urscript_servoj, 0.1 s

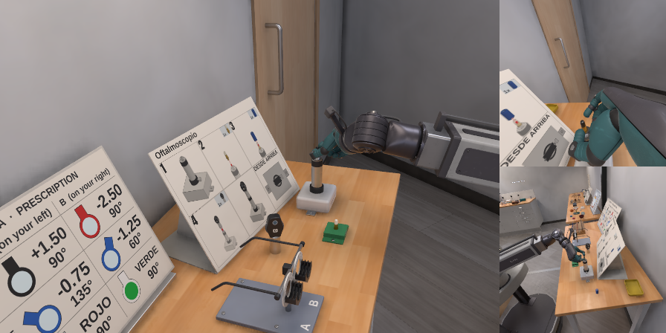R joints -29 103 30 -53 -74 128, 667 157 154, 75 13 -64, 17 -98 0, 10, tips 18 27 104, 17 69 105, 7 36 86, -8 32 78, -18 32 70. Torso joints 510. Base. Camera 125 1098 646, 57 -70 -44, -79 -61 -5
servoj([-0.4975, 1.7896, 0.030, -0.9184, -1.2989, 2.2280])
rq_move(227)
set_thumb([0.018, 0.027, 0.104])
set_index([0.017, 0.069, 0.105])
set_middle([0.007, 0.036, 0.086])
set_ring([-0.008, 0.032, 0.078])
set_little([-0.018, 0.032, 0.070])
set_torso([0.510])
set_base([0.000, 0.000, 0.0000])

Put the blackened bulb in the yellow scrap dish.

servoj([-0.4956, 1.7828, 0.030, -0.9158, -1.2928, 2.2297])
rq_move(228)
set_thumb([0.017, 0.027, 0.103])
set_index([0.017, 0.069, 0.106])
set_ring([-0.008, 0.032, 0.077])
set_base([0.000, 0.000, 0.0005])
